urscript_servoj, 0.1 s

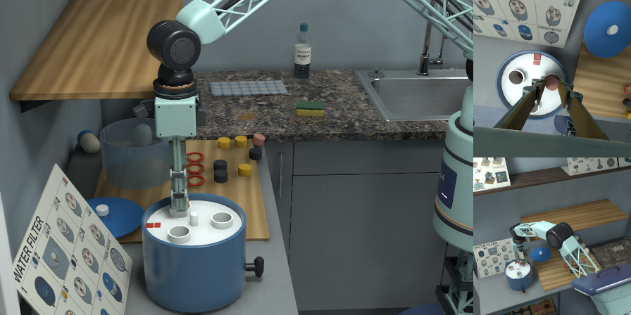R joints -25 49 71 0 60 25, 888 409 192, 0 0 -100, 0 -100 0, 37. Torso joints 216. Camera 837 1749 946, -5 -89 -45, -100 5 0
servoj([-0.4450, 0.8591, 1.2319, -0.0014, 1.0554, 0.4448])
rq_move(201)
set_torso([0.216])

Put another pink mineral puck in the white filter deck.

servoj([-0.4450, 0.8605, 1.2353, -0.0014, 1.0498, 0.4448])
rq_move(222)
